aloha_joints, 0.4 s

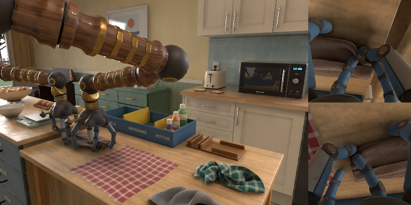R joints 25 75 -110 115 64 -76 57, 508 33 22, 6 5 -100, 78 62 8, 0, tips 0 -23 182, 85 0 179, 0 -7 165, -69 0 179. L joints 68 71 -114 127 58 -79 27, 504 249 20, 7 -5 -100, -79 61 -9, 5, tips 0 10 177, 85 0 179, 0 -14 177, -56 5 177. Torso joints 413. Base. Camera -69 -758 437, 77 60 -23, 62 -79 0
[1.189, 1.242, -1.986, 2.211, 1.013, -1.379, 0.473, 0.02, 0.000, 0.010, 0.177, 0.085, 0.000, 0.179, 0.000, -0.014, 0.177, -0.056, 0.005, 0.177, 0.431, 1.312, -1.925, 2.007, 1.111, -1.333, 1.002, 0.00, 0.000, -0.023, 0.182, 0.085, 0.000, 0.179, 0.000, -0.007, 0.165, -0.069, 0.000, 0.179, 0.413, 0.000, 0.000, 0.000]

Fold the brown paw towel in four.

[1.192, 1.241, -1.986, 2.208, 1.016, -1.379, 0.475, 0.00, 0.000, 0.003, 0.173, 0.085, 0.000, 0.179, 0.000, -0.001, 0.169, -0.061, -0.005, 0.180, 0.433, 1.308, -1.930, 2.006, 1.098, -1.326, 1.004, 0.00, 0.000, -0.023, 0.182, 0.085, 0.000, 0.179, 0.000, -0.007, 0.164, -0.070, 0.000, 0.179, 0.412, 0.000, 0.000, 0.000]
